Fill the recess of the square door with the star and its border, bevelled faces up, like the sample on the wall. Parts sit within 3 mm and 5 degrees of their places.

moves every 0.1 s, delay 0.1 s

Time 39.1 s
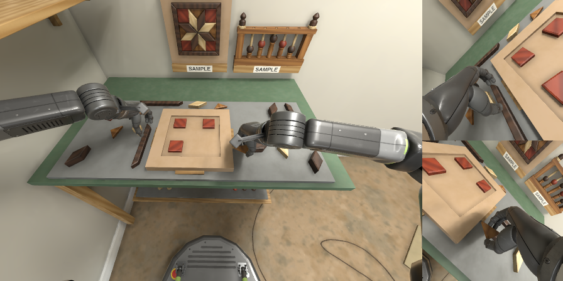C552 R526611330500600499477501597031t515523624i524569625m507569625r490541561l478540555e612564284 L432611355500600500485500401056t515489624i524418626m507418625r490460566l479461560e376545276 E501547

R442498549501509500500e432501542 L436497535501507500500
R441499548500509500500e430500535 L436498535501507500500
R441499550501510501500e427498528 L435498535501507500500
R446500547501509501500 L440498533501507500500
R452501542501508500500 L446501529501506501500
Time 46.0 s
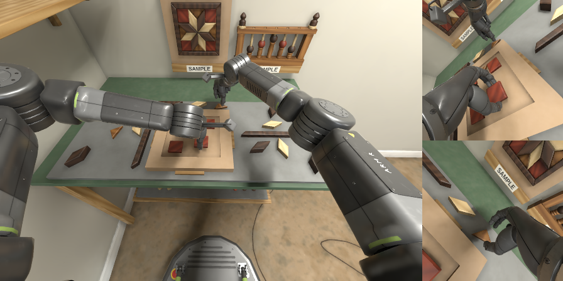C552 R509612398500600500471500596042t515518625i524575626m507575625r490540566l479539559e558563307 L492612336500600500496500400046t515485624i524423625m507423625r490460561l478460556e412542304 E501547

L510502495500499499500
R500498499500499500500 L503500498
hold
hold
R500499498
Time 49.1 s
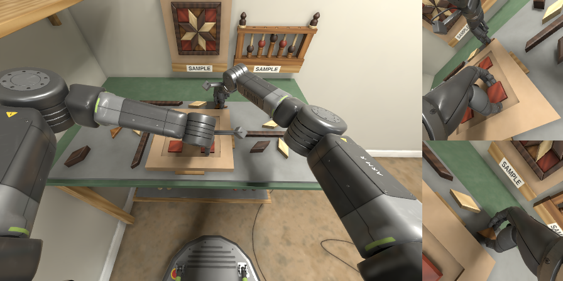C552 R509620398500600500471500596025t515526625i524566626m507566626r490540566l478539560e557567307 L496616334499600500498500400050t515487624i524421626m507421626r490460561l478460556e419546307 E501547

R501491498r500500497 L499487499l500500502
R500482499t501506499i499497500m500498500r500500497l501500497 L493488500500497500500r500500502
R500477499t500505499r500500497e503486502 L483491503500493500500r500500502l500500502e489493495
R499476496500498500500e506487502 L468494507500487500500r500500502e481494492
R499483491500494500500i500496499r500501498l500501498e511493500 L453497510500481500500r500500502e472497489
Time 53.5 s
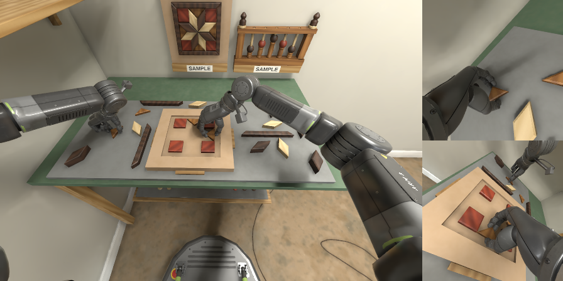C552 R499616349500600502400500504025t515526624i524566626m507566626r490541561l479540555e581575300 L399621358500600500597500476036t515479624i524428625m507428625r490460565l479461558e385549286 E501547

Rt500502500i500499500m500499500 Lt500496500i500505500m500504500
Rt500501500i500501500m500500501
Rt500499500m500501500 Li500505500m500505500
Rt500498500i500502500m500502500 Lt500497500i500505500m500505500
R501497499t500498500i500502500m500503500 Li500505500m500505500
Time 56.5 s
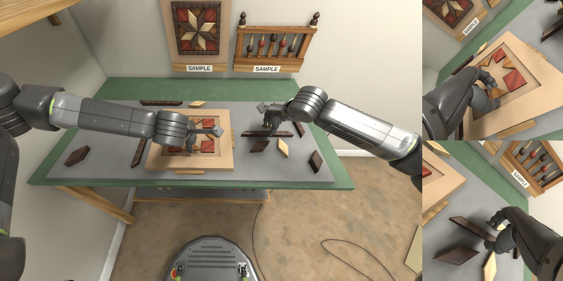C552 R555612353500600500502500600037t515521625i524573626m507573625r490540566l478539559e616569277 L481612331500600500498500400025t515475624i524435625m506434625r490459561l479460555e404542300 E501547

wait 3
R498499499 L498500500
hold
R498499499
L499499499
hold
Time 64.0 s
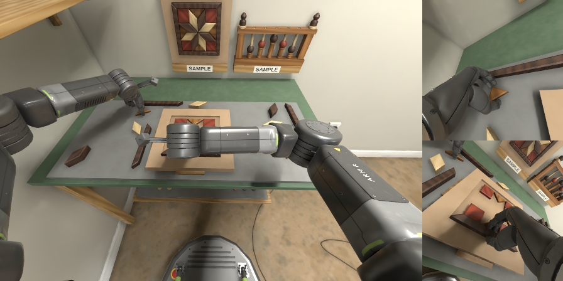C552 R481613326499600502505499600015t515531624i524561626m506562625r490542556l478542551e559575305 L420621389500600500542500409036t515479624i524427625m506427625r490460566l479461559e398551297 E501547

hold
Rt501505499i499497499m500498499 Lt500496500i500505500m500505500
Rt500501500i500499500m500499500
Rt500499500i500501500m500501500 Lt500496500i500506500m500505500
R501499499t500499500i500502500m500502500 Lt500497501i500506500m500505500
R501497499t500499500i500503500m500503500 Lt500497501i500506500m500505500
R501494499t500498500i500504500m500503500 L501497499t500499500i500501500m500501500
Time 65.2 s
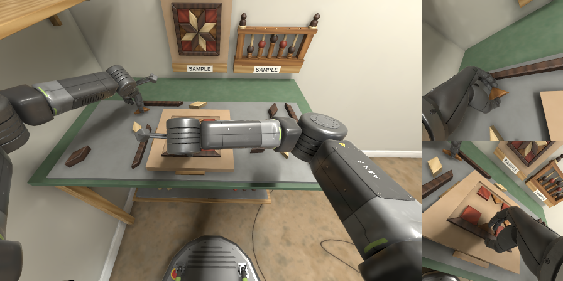C552 R483610327499600501508499600028t515525625i524568626m507568625r490540560l478540555e561570306 L420617389500600500542500409025t515474624i524435625m506434625r490460563l479461557e397549296 E501547

R553497522500520500500r500501503l501500502e534489497 L507486493500508500500t500494499r500499499
R562498526499524500500r500500502l501500502e539486495 L513492488500516500500
R564500526499525500500r500500502e538486493 L519497483500524500500
R566498528500525500500e537489491 L523498479500530500500
R565499528500525500500e534496489 L526498476500534500500e484499486
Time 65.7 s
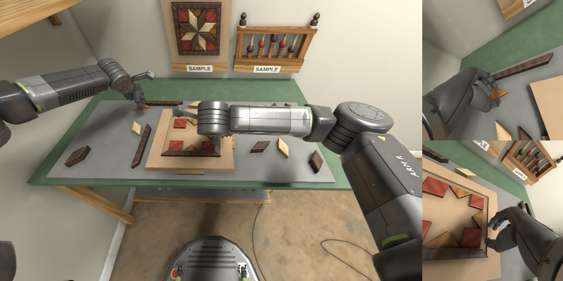C552 R509609338499600501542500591027t515526625i524568626m507568625r490540565l479539559e577562304 L424611385500600500522500402025t515475625i524436625m506435626r490459561l479460555e392546292 E501547

R566499528499525500500e530499488 L528499475500536500500e487500488
R566498528499525500500e525497489 L528498475500536500500
R566499527500525499500 L529499475500536499500
R566499528500526499500 L528500475500536499500
R566499528500526499500 L528499475500536500500
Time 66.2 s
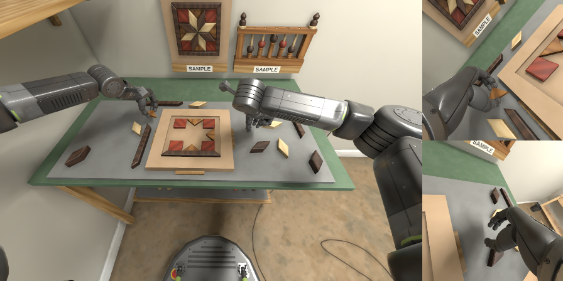C552 R542609353499600500577501564027t515526625i524568626m507568625r490540566l479539559e593561299 L437611373500600500462500407025t515475625i524436625m506435626r490459561l479460555e385547287 E501547

R565499528500526500500e509497495 L528499475500536500500
R565500527500525500500e504495499 L528499475500536500500
R564501527500524499500 L528499475500537500500
R559504525500522499500 L528499475500537500500
R549506521501519499500 L527499475499536500500e513507511
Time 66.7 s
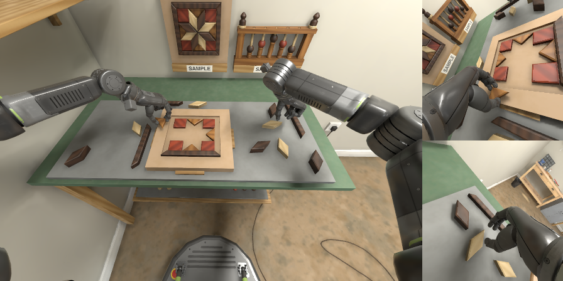C552 R575609367499600499597501525027t515526625i524568626m507568625r490540566l479539559e597559296 L451610361500600500415500448025t515475625i524436625m506435626r490459561l479460555e385552287 E501547

R535506515501514499500 L525500477499532500500e515505513
R520505508501508499500 L521501481500528500500e514505511
R509503503500504499500 L515503486500520500500e511506508
L509502491500512500500
R499499499500500500500 L504502495500506500500
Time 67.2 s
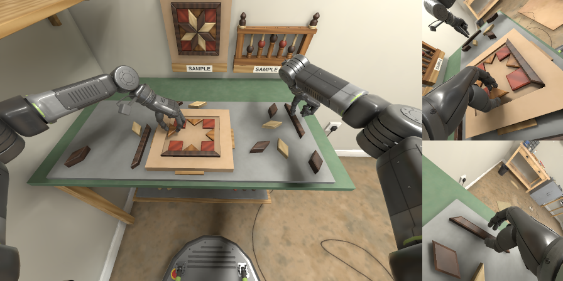C552 R591613374500600500600500503027t515526625i524568626m507568625r490540566l479539559e592560298 L463611351500600500400500497025t515475625i524436625m506435626r490459561l479460555e391555292 E501547

hold
hold
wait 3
R499498499 L499499499
hold
hold
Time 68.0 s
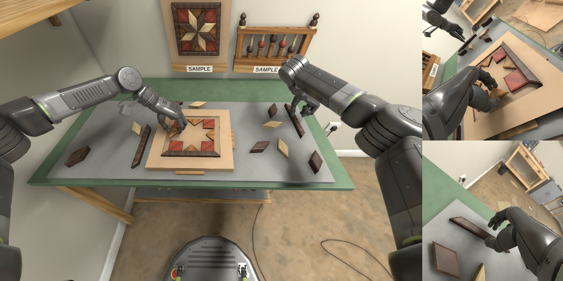C552 R591613374500600499600500503027t515526625i524568626m507568625r490540566l479539559e592560299 L463612350500600500400500502025t515475625i524436625m506435626r490459561l479460555e392556293 E501547

R499499499
hold
hold
R500504499 L500503499
R500509499 L500507499501500501500
R500512499501500500500 L501509499
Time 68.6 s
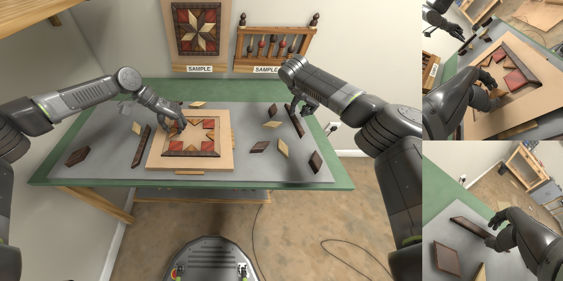C552 R590613374500600499600500503027t515526625i524568626m507568625r490540566l479539559e592561299 L463613350500600500400500502025t515475625i524436625m506435626r490459561l479460555e392556293 E501547

R500512499 L503507499
R500511499 L502504498
R500507499 L501502499
R500502499
hold
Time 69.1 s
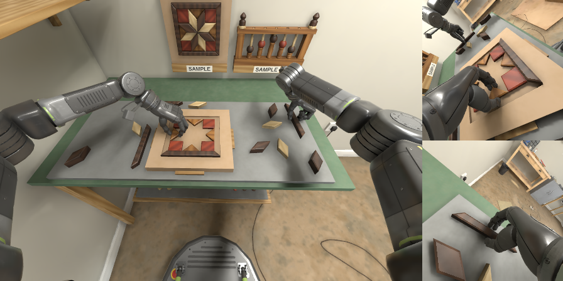C552 R590619374500600500600500503027t515526625i524568626m507568625r490540566l479539559e591564299 L464616350499600501400499502025t515475625i524436625m506435626r490459561l479460555e393558293 E501547

hold
Rt500505500i500496500m500497500 Lt500495499i500502500m500503499
Rt500507500i500494500m500495500 Lt500498500i500501500m500501500
R500499499500499500500i500494500m500495500 L500499499500499500500t500501500i500499500m500499500
Rt500506500i500494500m500495500 Lt500501500m500499500
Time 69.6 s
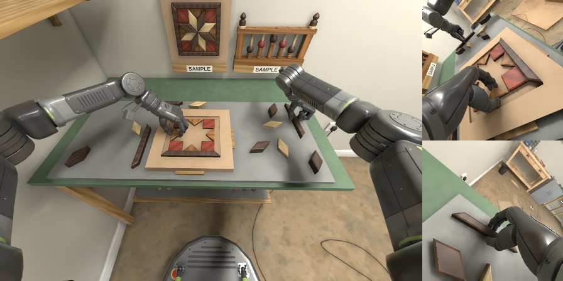C552 R590619374500600500600500503018t515531625i524564626m507564625r490540566l479539559e591564299 L464616350499600501400499502026t515475625i524435626m506434626r490459561l479460555e393558293 E501547

Rt500502499i500498499m500499500 L500496498500500500500t500502500i500498500m500498500
R500498498t500507498i499497499m500499499 L500492499t500502500i500497500m500497500
R500492498t501511496i499495498m499497498r500500497l500500498 L500488500500500500500t500505500i500493500m500494500r500500501l500500501
R501483499t501512496m499495498l501500497 L499487501500498500500t500503500r500500502l500501502
R501474499t501511497i499494498r500500497 L496489506500493500500l500501503
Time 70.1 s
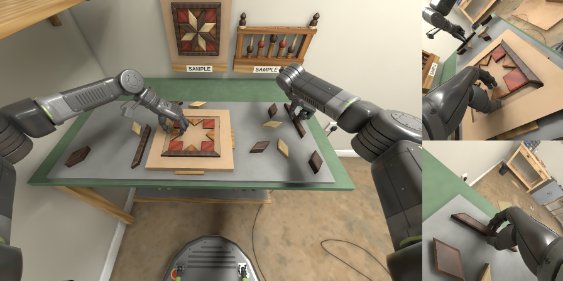C552 R590618374500600500600500503015t515532624i524562626m506563625r490540564l479539558e592563298 L464614350499600500400499502035t515479625i524429626m506429626r490459562l478460556e393557293 E501547

R499470499r500500497l501501497 L492492514500487500500r500500502
R495474498500497500500r500500497 L487496524500479500500t500499500r500500502l500500502e499493500
R491482497500492500500r500500497l500500498e506490498 L483498532500472500500e499492500
R484491494500483500500r500500497l500500498e513494494 L480499537501467500500r500500502e500492501
R477496492500475500500e517497490 L480498539501466500500e502493502
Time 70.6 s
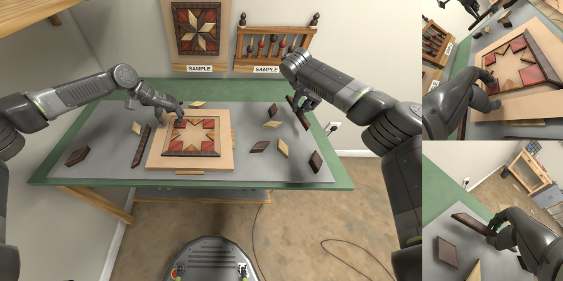C552 R588607374500600500599500511015t515532624i524562625m506563625r490540560l479540554e594558298 L459611361499600499405499469037t515479625i524427626m506427626r491459565l478460559e392554293 E501547

R471499490500469500500r500501498l500501498e518500489 L481498539501465500500e506492505
R467499488500466500500 L480498540501464500500e510491508
R466499488500464500500 L480499540501465500500e514491511
R465499488500463500500r499501499l500501499 L480499540501465500500e518491513
R465499489500463500500 L480499540501464500500e522492515
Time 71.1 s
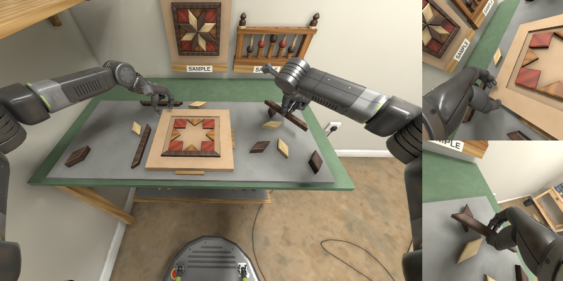C552 R573607369500600500578499563015t515532624i524562625m506563625r490541557l479541552e603557292 L448611381500600500440499420037t515479625i524427626m506427626r491459566l478460559e395549295 E501547

R465499489500464501500 L481499539501466500500e527495517
R465499489499463501500r500501499 L482501536500468500500e531497517
R466499489500463500500 L485502531500473500500
R466498489500464500500 L490502521501480501500
R465498488500464501500 L493503513501487501500
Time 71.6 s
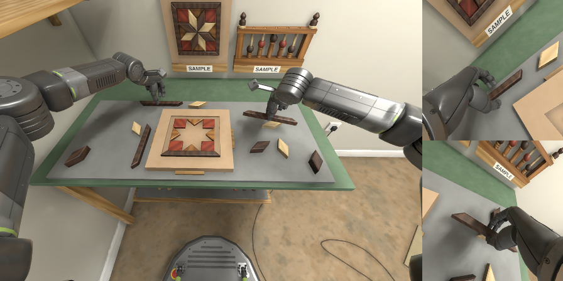C552 R555607364501600500524500597015t515532624i524562625m506563625r490542556l478542551e609557287 L439612400501600500490500401037t515479625i524427626m506427626r491459566l478460559e408547302 E501547

R464498488500464501500
R465499488500464500500e499499501
R464499488500463500500e497498503
R465499489500463500500e493500506 L500499499
R465499489500463501500e491502508
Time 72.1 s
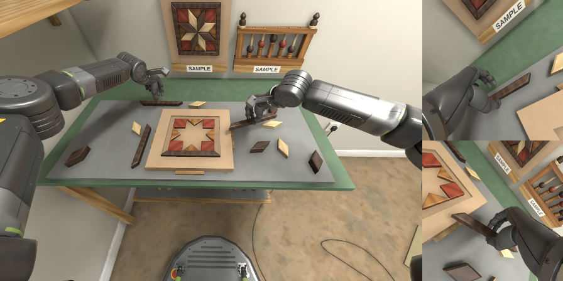C552 R537607358501600500462500592015t515532624i524562625m506563625r490542556l478542551e609557287 L438612402500600500498500400037t515479625i524427626m506427626r491459566l478460559e412548304 E501547

R466499489500463501500
R465498489500463500500
R465498489500463500500
R465499488500463500500
R466500488500463500500
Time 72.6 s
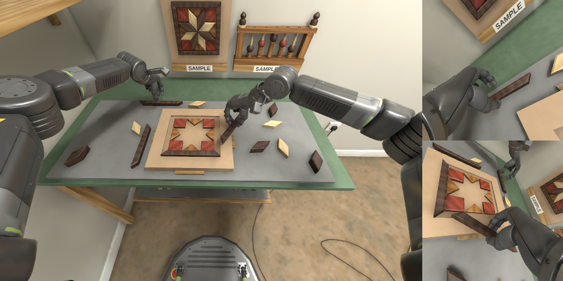C552 R519606353500600500414500551015t515532624i524562625m506563625r490542556l478542551e602559292 L438612402500600500497500400037t515479625i524427626m506427626r491459566l478460559e412548304 E501547

R469500489500467500500
R473501491500472501500
R481503493500480501500
R489503495500487500500e485501506
R496502497
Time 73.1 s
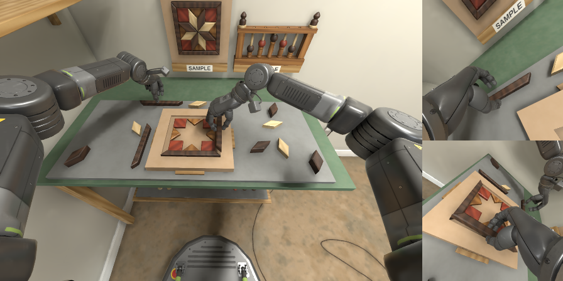C552 R506608349500600500400500505015t515532624i524562625m506563625r490542556l478542551e589563299 L438612402500600500497500400037t515479625i524427626m506427626r491459566l478460559e412548304 E501547

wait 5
R501498499
hold
hold
R501499500
hold
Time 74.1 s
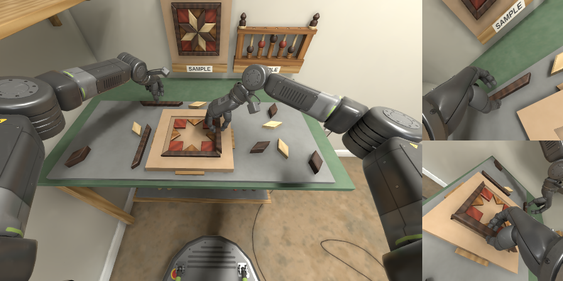C552 R505608349500600500400500502015t515532624i524562625m506563625r490542556l478542551e588563300 L438613402500600500497500400037t515479625i524427626m506427626r491459566l478460559e412548304 E501547

hold
R500500498501500501500 L500503499t500496500i500504500m500504500
R501503497502501501500 L500508499t500495499i500503499m500503499
R501506498 L501513499t501491498i499505499m500505498r500500498l501500499
R501507499501501500500 L501513499t500498500i500502500m500502500r500501500l501501500
